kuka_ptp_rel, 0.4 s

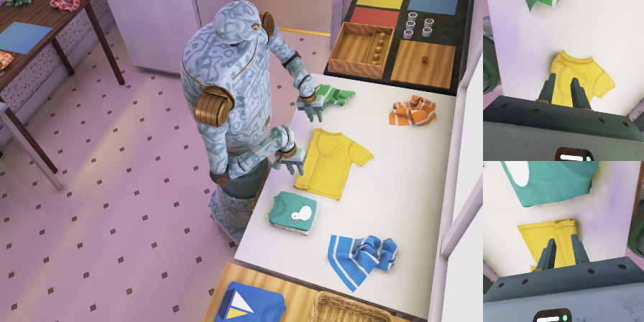R joints 0 10 -26 134 119 147 58, 320 -154 897, 26 -1 -97, -97 0 -26, 30. L joints 18 30 -49 134 72 -138 22, 319 142 898, 26 0 -96, 96 0 26, 30. Torso joints 386. Base. Camera 619 -1105 2279, -30 54 -79, 93 36 -11

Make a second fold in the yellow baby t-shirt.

R: PTP_REL {A1 6.72, A2 -0.33, A3 1.50, A4 -6.57, A5 1.22, A6 4.49, A7 -3.48}
L: PTP_REL {A1 6.49, A2 -4.39, A3 1.39, A4 -9.54, A5 4.48, A6 0.56, A7 -3.19}
